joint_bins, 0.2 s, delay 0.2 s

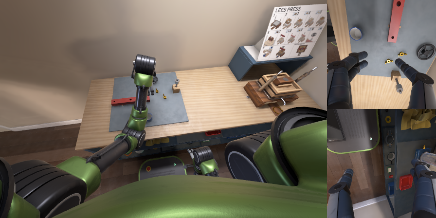R joints -7 -52 135 3 -108 7, 129 -213 703, 25 0 -97, 97 0 25, 126, tips 0 -75 146, 12 74 147, -12 74 147. L joints -28 30 114 -19 -107 -163, 549 6 1003, 0 0 -100, 100 0 0, 62, tips 0 40 146, 12 -39 146, -12 -39 147. Torso joints 537. Base. Head -9 60. Camera 97 -10 1526, 49 -7 -87, -15 -99 0

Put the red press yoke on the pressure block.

128 128 128 128 128 128 255 128 128 128 128 128 128 128 128 128 128 128 128 128 128 128 127 128 128 128 128 128 128 128 128 128 128 128 161 128 128 128
